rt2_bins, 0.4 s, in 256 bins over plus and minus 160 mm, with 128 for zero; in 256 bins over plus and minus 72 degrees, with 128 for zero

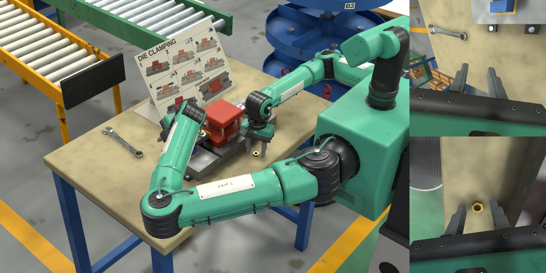R 470 -29 17, 0 0 -100, 95 30 0, 43. L 615 278 154, 57 2 -82, -80 22 -55, 34. Base. Camera -400 1186 1245, 53 -58 -62, -74 -67 -1

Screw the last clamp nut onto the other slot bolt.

0 128 128 126 128 128 128 154 128 128 128 128 128 128 176 128 128 128
